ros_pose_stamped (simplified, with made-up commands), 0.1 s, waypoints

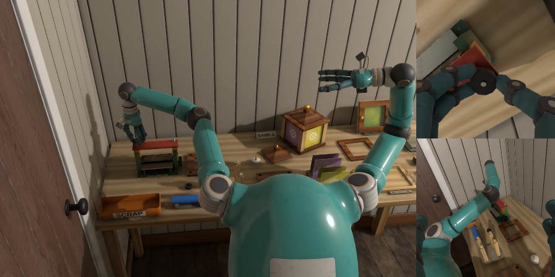R 311 -122 1294, 22 96 -19, 96 -25 -16, 126, tips 0 -75 146, 12 74 147, -12 74 147. L 502 567 942, 1 1 -100, 59 81 1, 19, tips 0 18 145, 12 -18 146, -12 -18 146. Base. Camera -812 234 1878, 81 2 -58, 0 -100 -3
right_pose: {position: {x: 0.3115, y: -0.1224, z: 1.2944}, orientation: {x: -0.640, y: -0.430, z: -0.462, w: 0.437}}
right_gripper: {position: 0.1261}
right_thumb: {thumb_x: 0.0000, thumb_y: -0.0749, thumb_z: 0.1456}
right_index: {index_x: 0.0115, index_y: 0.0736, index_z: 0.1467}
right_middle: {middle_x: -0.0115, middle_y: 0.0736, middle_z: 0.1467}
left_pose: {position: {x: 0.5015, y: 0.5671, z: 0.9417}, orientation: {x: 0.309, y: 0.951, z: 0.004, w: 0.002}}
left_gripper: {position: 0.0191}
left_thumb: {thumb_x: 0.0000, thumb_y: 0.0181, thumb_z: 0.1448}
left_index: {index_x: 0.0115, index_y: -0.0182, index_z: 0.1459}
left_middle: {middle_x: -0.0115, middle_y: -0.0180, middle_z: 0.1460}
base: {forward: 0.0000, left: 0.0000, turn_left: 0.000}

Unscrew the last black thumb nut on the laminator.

right_pose: {position: {x: 0.3119, y: -0.1225, z: 1.2942}, orientation: {x: -0.640, y: -0.430, z: -0.462, w: 0.437}}
left_pose: {position: {x: 0.5012, y: 0.5664, z: 0.9436}, orientation: {x: 0.527, y: 0.850, z: 0.003, w: 0.004}}
left_gripper: {position: 0.0277}
left_thumb: {thumb_x: 0.0000, thumb_y: 0.0228, thumb_z: 0.1448}
left_index: {index_x: 0.0115, index_y: -0.0229, index_z: 0.1460}
left_middle: {middle_x: -0.0115, middle_y: -0.0228, middle_z: 0.1460}
base: {forward: 0.0005, left: -0.0003, turn_left: 0.000}
